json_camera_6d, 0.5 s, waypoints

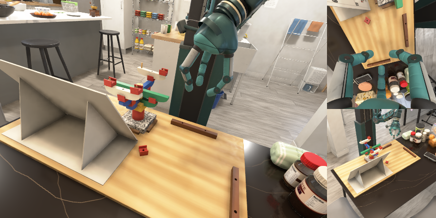R 95 -60 416, -16 81 57, 92 -9 38, 44, tips 0 -31 152, 26 15 152, -26 15 152. Base. Camera 444, 12 -84 -54
{"arm": {"position": [0.095, -0.060, 0.416], "rotation": [-0.358, -0.586, 0.727, 0.920, -0.087, 0.382], "gripper": 0.044, "thumb": [0.000, -0.031, 0.152], "index": [0.026, 0.015, 0.152], "middle": [-0.026, 0.015, 0.152]}, "base": [0.000, 0.000, 0.000]}

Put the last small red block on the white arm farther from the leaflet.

{"arm": {"position": [0.095, -0.061, 0.416], "rotation": [-0.358, -0.586, 0.727, 0.920, -0.086, 0.383], "gripper": 0.044, "thumb": [0.000, -0.031, 0.152], "index": [0.026, 0.016, 0.152], "middle": [-0.026, 0.015, 0.153]}, "base": [0.023, -0.002, -0.147]}
